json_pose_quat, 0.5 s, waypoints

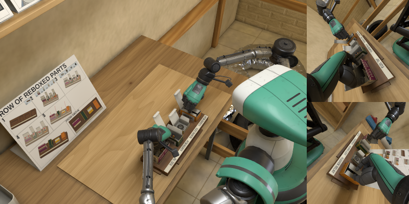R 414 -140 936, 17 0 -99, 0 100 0, 4, tips 15 33 124, 15 60 126, 6 44 74, -10 40 66, -22 39 59. L 416 122 950, 16 0 -99, 0 100 1, 28, tips 15 -17 124, 15 -76 125, 6 -44 73, -10 -40 65, -21 -39 58. Base. Camera 30 756 2009, 38 -57 -73, -83 -56 0
{"right": {"position": [0.414, -0.140, 0.936], "rotation": [0.086, 0.000, 0.996, 0.001], "gripper": 0.004, "thumb": [0.015, 0.033, 0.124], "index": [0.015, 0.060, 0.126], "middle": [0.006, 0.044, 0.074], "ring": [-0.010, 0.040, 0.066], "little": [-0.022, 0.039, 0.059]}, "left": {"position": [0.416, 0.122, 0.950], "rotation": [0.083, 0.002, 0.997, 0.002], "gripper": 0.028, "thumb": [0.015, -0.017, 0.124], "index": [0.015, -0.076, 0.125], "middle": [0.006, -0.044, 0.073], "ring": [-0.010, -0.040, 0.065], "little": [-0.021, -0.039, 0.058]}, "base": [0.000, 0.000, 0.000]}

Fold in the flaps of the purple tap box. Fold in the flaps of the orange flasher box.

{"right": {"position": [0.414, -0.142, 0.953], "rotation": [0.085, 0.000, 0.996, 0.001], "gripper": 0.013, "thumb": [0.015, 0.025, 0.125], "index": [0.014, 0.067, 0.126], "little": [-0.021, 0.039, 0.060]}, "left": {"position": [0.416, 0.115, 0.971], "gripper": 0.031, "thumb": [0.015, -0.016, 0.124], "index": [0.015, -0.079, 0.126], "little": [-0.021, -0.039, 0.059]}}
